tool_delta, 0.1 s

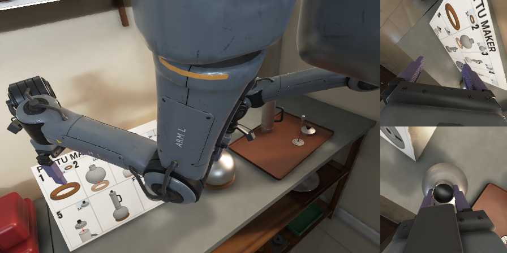R 30 577 643, -31 95 8, 25 0 97, 47. L -358 391 437, -2 100 4, 25 -3 97, 94. Base. Camera 712, -7 57 82, 99 12 0

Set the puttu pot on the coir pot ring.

R500500500500499499490 L500500500 B500500500
